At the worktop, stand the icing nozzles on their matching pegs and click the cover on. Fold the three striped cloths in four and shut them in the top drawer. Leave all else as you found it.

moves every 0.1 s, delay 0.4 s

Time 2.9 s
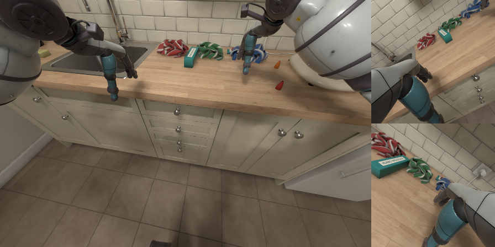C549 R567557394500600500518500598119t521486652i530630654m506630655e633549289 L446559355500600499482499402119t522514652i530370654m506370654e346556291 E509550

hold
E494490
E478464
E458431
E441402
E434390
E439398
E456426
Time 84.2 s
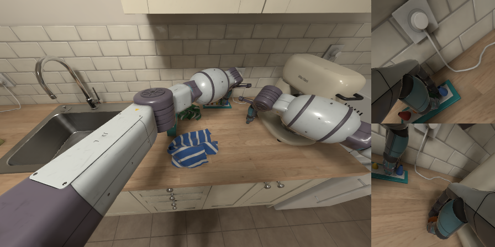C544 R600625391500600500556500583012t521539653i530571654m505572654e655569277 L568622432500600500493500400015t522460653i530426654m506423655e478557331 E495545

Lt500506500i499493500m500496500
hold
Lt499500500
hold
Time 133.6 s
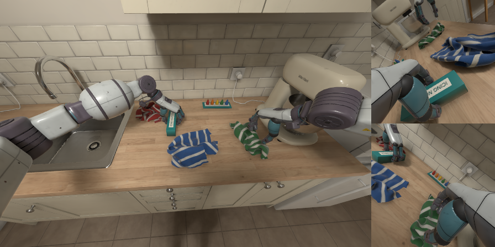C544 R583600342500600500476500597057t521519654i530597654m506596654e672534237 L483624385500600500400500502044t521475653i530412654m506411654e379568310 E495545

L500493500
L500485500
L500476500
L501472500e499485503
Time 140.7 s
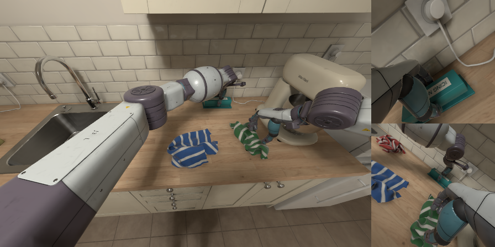C544 R583601342500600500476500597057t521519654i530597654m506596654e672534237 L559622433498600498497498400043t522475653i530412654m506412655e471556333 E495545

hold
hold
L499505500
L499506500
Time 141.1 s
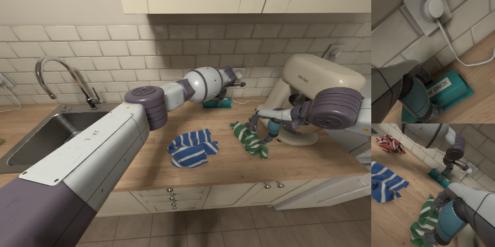C544 R583601342500600500476500597057t521519654i530597654m506596654e672534237 L559622433498600498497498400043t522475653i530412654m506412655e471556333 E495545

hold
L500507500
L500508500
hold
L499509500
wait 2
L500507500
L500505500
L500504500t501471493i499519496
L499502500
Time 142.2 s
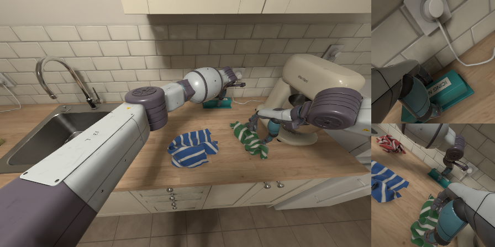C544 R583601342500600500476500597057t521519654i530597654m506596654e672534237 L559622434498600498497498400043t522475653i530412654m506412655e472557333 E495545

L499501500
L499499500
L500498500
L500496500
L500495500
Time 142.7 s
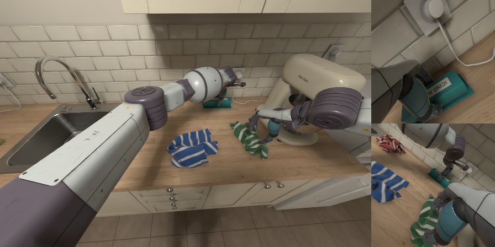C544 R583600342500600500476500597057t521519654i530597654m506596654e672534237 L559622433498600498497498400043t522475653i530412655m506411655e471556333 E495545

L500496500
L500498500
hold
hold
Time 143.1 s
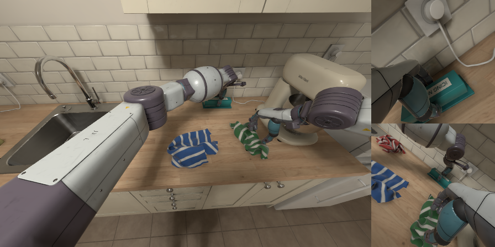C544 R583600342500600500476500597057t521519654i530597654m506596654e672534237 L559621433497600498497498400043t522475653i530412655m506411655e471556333 E495545

hold
L500501500500500499500t503461488i499525493m501514495
L500501500501499497500t503459487i499526492m501515495e493499501
L499502500
L499503500i500527492
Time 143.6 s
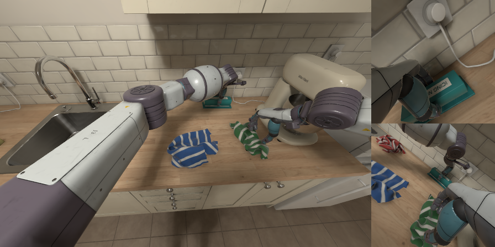C544 R583600342500600500476500597057t521519654i530597654m506596654e672534237 L559620433497600498497498400043t522475653i530412655m506411655e471555333 E495545

L500505500
L501505500
L501505500
L500507500
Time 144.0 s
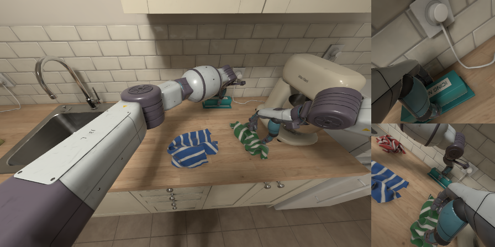C544 R583601342500600500476500597057t521519654i530597654m506596654e672534237 L559621433500600499498499400042t521475653i529412655m506412655e469555333 E495545

L500508500
L500510500
L500512500
L500513500
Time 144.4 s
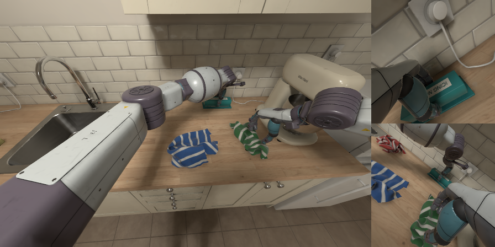C544 R583601342500600500476500597057t521519654i530597654m506596654e672534237 L559621434500600499498499400042t521474653i530412655m507411655e469556333 E495545

L500513500
L500513500
hold
L500514501
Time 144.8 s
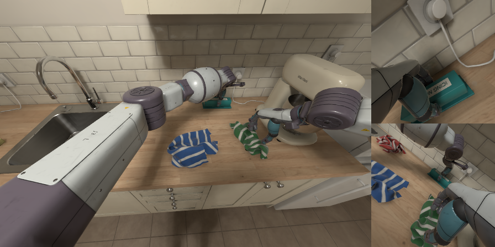C544 R583601342500600500476500597057t521519654i530597654m506596654e672534237 L559623434500600499498499400042t521474653i530412655m507411654e470557333 E495545

hold
hold
L500513501
L500511501
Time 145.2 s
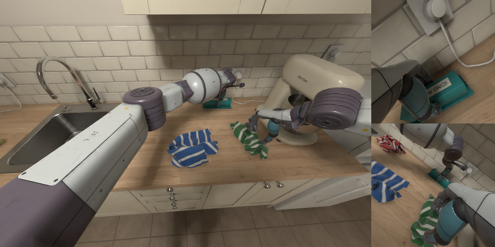C544 R583601342500600500476500597057t521519654i530597654m506596654e672534238 L559623434500600500498500400042t521474653i530412655m507411654e470557334 E495545

L500510501
L500509501
L500507501
L500506501
L500504501
L500503500
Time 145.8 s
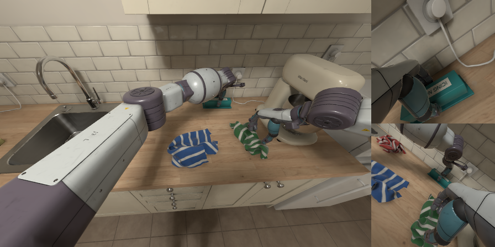C544 R583601342500600500476500597057t521519654i530597654m506596654e672534237 L559622434500600499498499400042t521474653i530412655m507411654e470557333 E495545

L500501500
L500500501
L500499501
L500497500
L500496500
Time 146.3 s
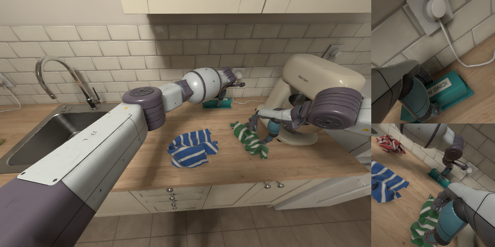C544 R583600342500600500476500597057t521519654i530597654m506596654e672534237 L559622433500600499498499400042t521474653i530412655m507411655e469557333 E495545

L500496500
hold
L500499499
hold
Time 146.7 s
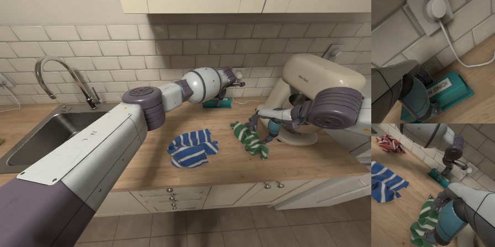C544 R583600342500600500476500597057t521519654i530597654m506596654e672534237 L559622433500600499498499400042t521474653i530412655m507411655e469556333 E495545

hold
L499501500
L500502500
L500503500
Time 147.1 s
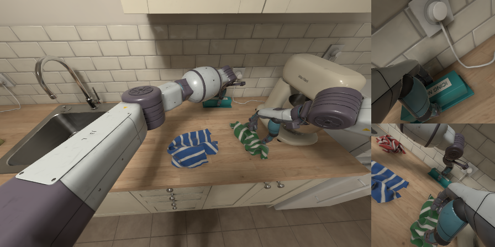C544 R583600342500600500476500597057t521519654i530597654m506596654e672534237 L559621433500600499498499400042t521474653i530412655m507411655e469556333 E495545

L500502500
L500502500
L500502500
hold
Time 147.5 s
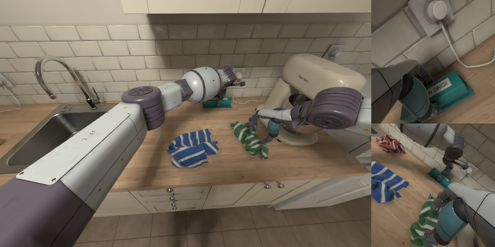C544 R583601342500600500476500597057t521519654i530597654m506596654e672534237 L559622433500600499498499400042t521474653i530412655m507411655e469557333 E495545

hold
hold
hold
L500502499
hold
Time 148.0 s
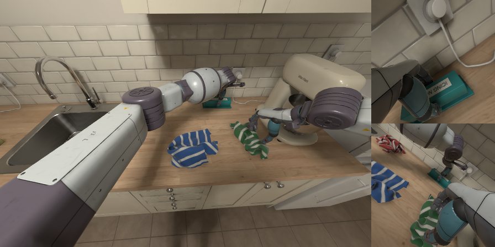C544 R583601342500600500476500597057t521519654i530597654m506596654e672534237 L559622433500600499498499400042t521474653i530412655m507411655e469557333 E495545

hold
Lt502479496i500514497m500508498
Lt500501500i500501500m500501500
Li500499500m500499500
hold
Lt500500499i500499500m500499500
Lt500501500
Lt500505500i500496500m500496500
Lt500508500i500492499m500492499
Li499490499m500490499
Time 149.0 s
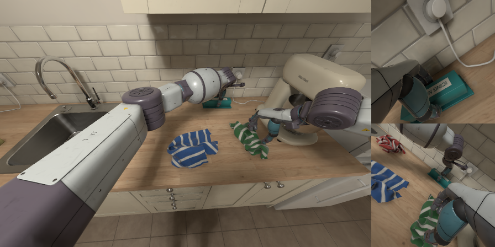C544 R583601342500600500476500597057t521519654i530597654m506596654e672534237 L559622433500600499498499400047t521476653i530409655m507409655e469557333 E495545

Lt501504500i500494499m499494499
Lt501501500i500499500m499499500
hold
hold
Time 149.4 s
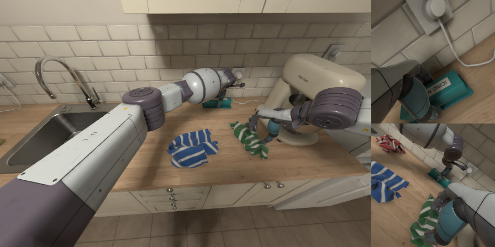C544 R583601342500600500476500597057t521519654i530597654m506596654e672534237 L559623433500600499498499400061t521483653i530402654m506401654e469557333 E495545

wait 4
L500499501
hold
L500500500
hold
L500499500
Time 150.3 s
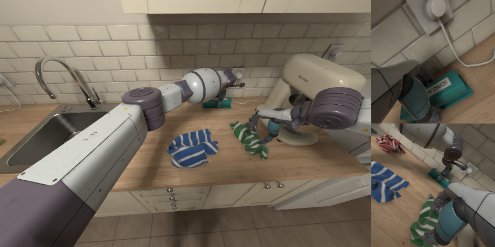C544 R583601342500600500476500597057t521519654i530597654m506596654e672534237 L559623433500600499498499400063t521484653i530401654m506400654e469557333 E495545

L500494500
L500488500
L500481500e497487503
L500477500e497485503
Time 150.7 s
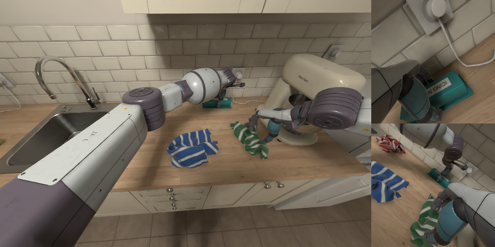C544 R583601342500600500476500597057t521519654i530597654m506596654e672534237 L559622433500600499498499400063t521484653i530401654m506400654e469557333 E495545

L500477500e497486502
L499478500
L497481498500502500500
L494482496500503500500
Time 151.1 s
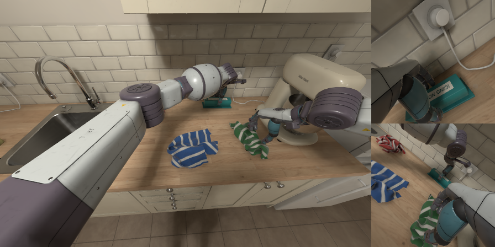C544 R583600342500600500476500597057t521519654i530597654m506596654e672534237 L559615433500600499498499400063t521484653i530401654m506400654e468553334 E495545

L486483492500503500500
L477483487500503500500
L468485482499504500500
L462485479499504500500e445493500
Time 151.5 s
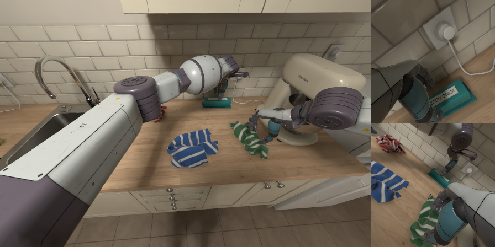C544 R583600342500600500476500597057t521519654i530597654m506596654e672534237 L558607432500600500496500400063t521484653i530401654m506400654e464549335 E495545

L456486476499504500500e440492497
L453486473499504500500e438494494
L451489472499504500500e438497491
L451489472499504500500e440497488
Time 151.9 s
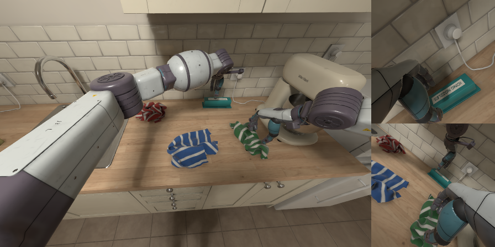C544 R583600342499600500476500597057t521519654i530597654m506596654e672534237 L548601427500600500491500400063t522484653i530401654m506400654e451547336 E495545

L451491473498504500500e443497485
L453493474498504500500e447498483
L456495475498505500500e451499481
L459497477499505500500e455500480
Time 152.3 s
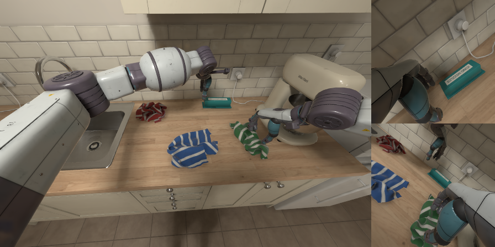C544 R583601342499600500476500597057t521519654i530597654m506596654e672534237 L528595416500600502486502401063t522484653i530401654m506400654e425545334 E495545

L461498478499505501500e458500479
L461500478498506501500e460500478
L461498479498506500500e460499476
L461498479499506500500e460500474
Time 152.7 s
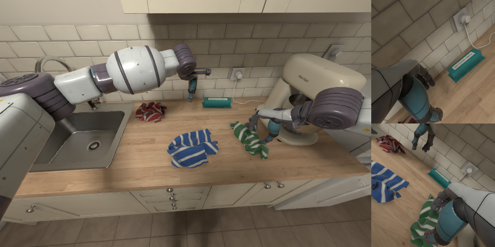C544 R583600342499600500476500597057t521519654i530597654m506596654e672534237 L507592405500600502478502402063t522484653i530401654m506400654e397544325 E495545

L460498478499506500500e461500472
L460498479499506500500e463499471
L460498479499506500500e464498469
L460500478499506500500e466499468
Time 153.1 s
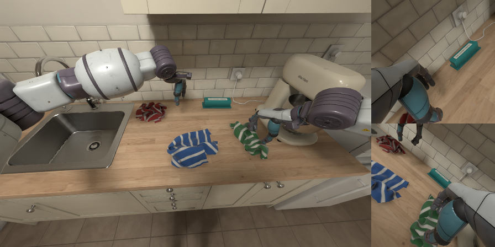C544 R583601342499600500476500597057t521519654i530597654m506596654e672534237 L492591397500600501471501404063t522484653i530401654m506400654e384544318 E495545

L460499479499506500500e466499466
L461500479499506500500e468499465
L460499479499506500500e470498464
L460499479499506500500e472497463
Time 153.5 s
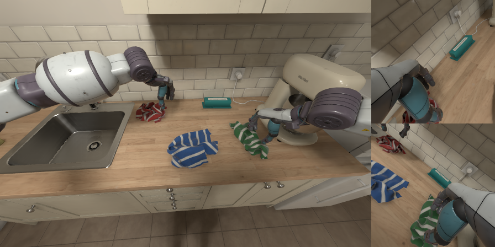C544 R583601342499600500476500597057t521519654i530597654m506596654e672534237 L475591388500600501463501407063t522484653i530401654m506400654e368544306 E495545

L463501480499506500500
L468500482499505500500
L475500486499504500500
L482500491499503500500
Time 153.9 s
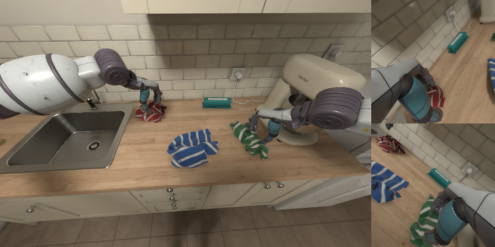C544 R583601342499600500476500597057t521519654i530597654m506596654e672534237 L456590378500600501454501411063t522484653i530401654m506400654e350543288 E495545

L490500496
hold
hold
hold
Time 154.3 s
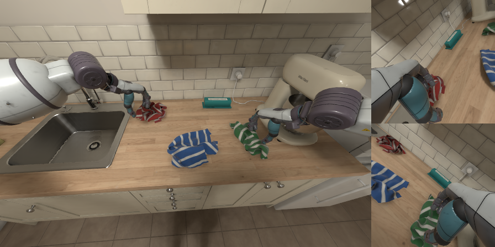C544 R583601342500600500476500597057t521519654i530597654m506596654e672534237 L446590373500600501449501414063t522484653i530401654m506400654e344543278 E495545

B499500500
B492500500
L500500499 B478500500
B463500500
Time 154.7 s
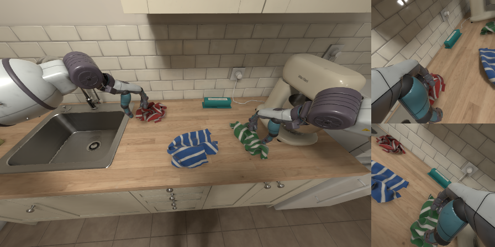C544 R583601342500600500476500597057t521519654i530597654m506596654e672534237 L444590372500600500448500415063t522484653i530401654m506400654e343543276 E495545

B450500500
B442500500
B440500500
B443500500
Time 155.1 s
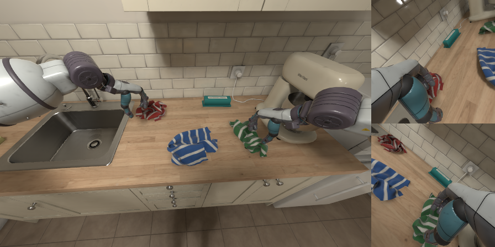C545 R583601341500600499476501597057t521519654i530597654m506596654e672534236 L444591371500600499448499415063t521484653i530401654m506400654e343543275 E495545

B450500500
B461500500
B475500500
hold
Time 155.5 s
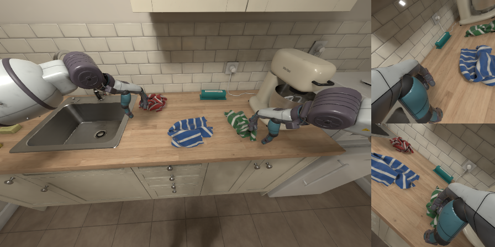C544 R583600342500600500476500597057t521519654i530597654m506596654e671534241 L444589372500600500448500415063t522484653i530401654m506400654e342543280 E495545

hold
hold
hold
hold
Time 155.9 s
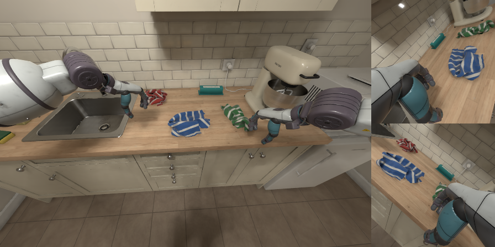C544 R583600343500600501476499597057t521519654i530597654m506596654e672534239 L444589372500600501448501415063t522484653i530401654m506400654e343543278 E495545

hold
hold
hold
hold
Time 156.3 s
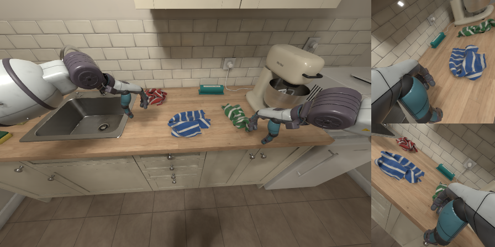C545 R583601342500600500476500597057t521519654i530597654m506596654e672534236 L444590372500600500448500415063t522484653i530401654m506400654e343543275 E495545

hold
hold
hold
R499500499500500501500
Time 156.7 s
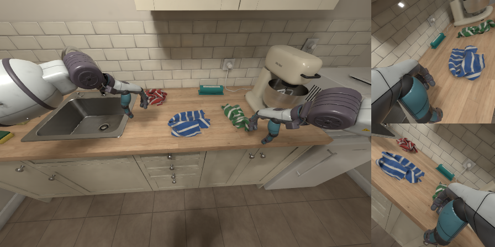C544 R583601342500600500476500597057t521519654i530597654m506596654e672534237 L444590372500600500448500415063t522484653i530401654m506400654e343543276 E495545

R497501500499501502500
R495501500498502504500
R494500500497503506500
R492500499496503507500
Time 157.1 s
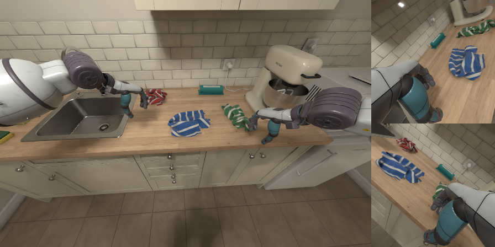C544 R582601342500600500476500597057t521519654i530597654m506596654e672534237 L444590372500600500448500415063t522484653i530401654m506400654e343543276 E495545

R490499498495504509500
R488499498494505511500
R487498499494506512500
R485497500493506513500
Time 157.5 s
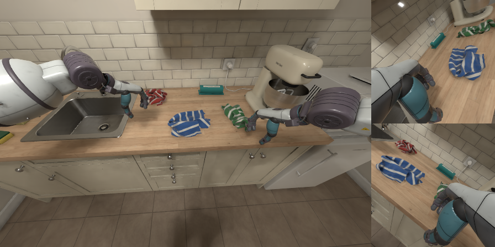C544 R579601342491600496480502598057t521519654i530597654m506596654e672535237 L444590372500600500448500415063t522484653i530401654m506400654e343543276 E495545

R484496500492507515500
R483494500491509517500
R483492501490510518500
R482489503489510519500
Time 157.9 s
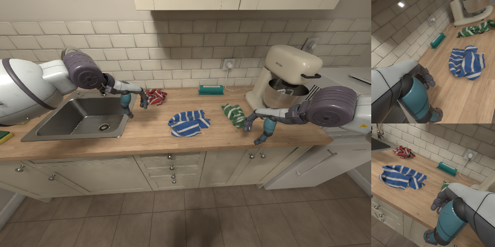C544 R573600341474596489487508599057t521519654i530597654m506596654e672536239 L444590372500600500448500415063t522484653i530401654m506400654e343543276 E495545

R481487504488511520500
R482485506487512522500
R482482508486513523500
R484479511485514524500
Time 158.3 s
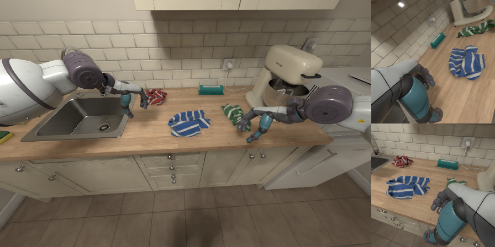C544 R566597341452586483496518598057t521519654i530597654m506596654e671536240 L444590372500600500448500415063t522484653i530401654m506400654e343543276 E495545

R486476514483515525500
R489475517482516526500
R492473520482516526500
R495472523481517527500
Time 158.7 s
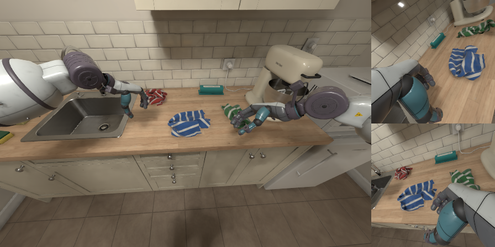C544 R556589344424562480505536593057t521519654i530597654m506596654e671538242 L444590372500600500448500415063t522484653i530401654m506400654e343543276 E495545

R499471526479517528500
R504472529478518529500e498509504
R509473532478518530500
R514474536476519532500
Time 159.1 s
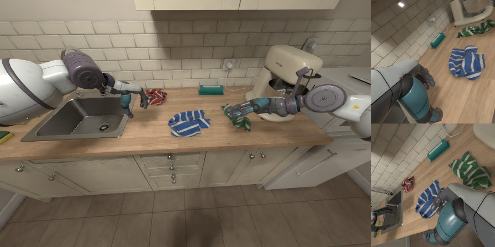C544 R551574353402519491505564577057t521519654i530597654m506596654e671541244 L444590372500600500448500415063t522484653i530401654m506400654e343543276 E495545

R518476538475519532500
R520480538475519532500
R521485537475519533500
R520492537475520534500
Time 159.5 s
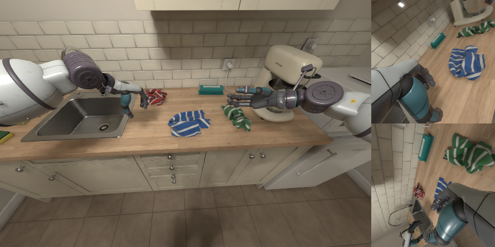C544 R554561368404476518489584553057t521519654i530597654m506596654e670545246 L444590372500600500448500415063t522484653i530401654m506400654e343543276 E495545

R517502534475521534500
R510514528475521532500
R501524518477520528500
R494530508479519522500
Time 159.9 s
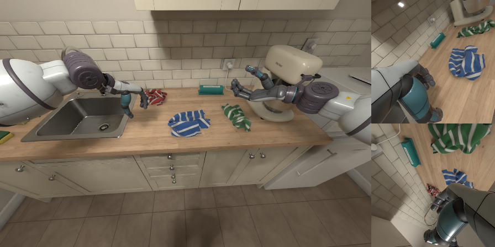C544 R563553383429451550462587531057t521519654i530597654m506596654e669548248 L444590372500600500448500415063t522484653i530401654m506400654e343543276 E495545

R490535500479518518500e492525510
R488537494479516515500e491526510
R488543489478515514500e491526509
R491543486477516514500e491523509
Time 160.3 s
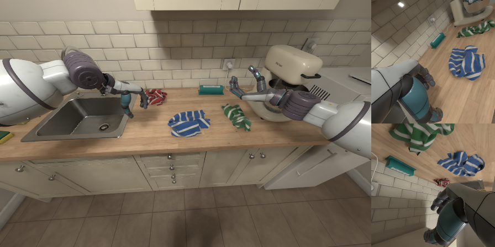C544 R569561395476453585431570519057t522519654i530597654m506596654e666560253 L444590372500600500448500415063t522484653i530401654m506400654e343543276 E495545

R495545483474517514500e491522507
R502547482471517516500e491519506
R510543485470518518500e494515504
R518535490472518520500e496510502
